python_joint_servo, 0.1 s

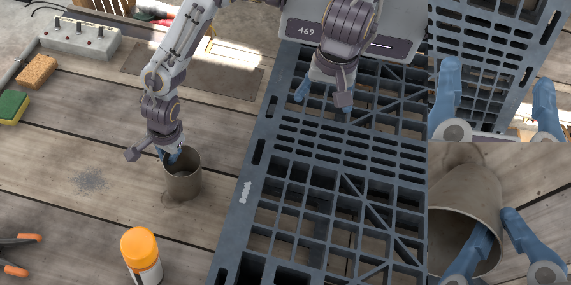R joints 129 1 -23 109 -19 -22 6, 369 -321 88, 0 0 -100, -26 -97 0, 2. L joints 149 -4 68 92 58 -57 11, 311 -25 321, 0 0 -100, 0 -100 0, 72. Torso joints 455. Base. Camera 877 -64 926, -56 -16 -81, -29 96 0
right.servo_j([2.248, 0.020, -0.406, 1.895, -0.327, -0.376, 0.106])
right.gripper.move(0.002)
left.servo_j([2.592, -0.077, 1.182, 1.603, 1.014, -1.000, 0.198])
left.gripper.move(0.072)
torso.move(0.455)
base.move(0.000, 0.000, 0.000)

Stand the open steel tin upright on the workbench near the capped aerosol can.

right.servo_j([2.312, 0.007, -0.419, 1.917, -0.333, -0.420, 0.103])
right.gripper.move(0.000)
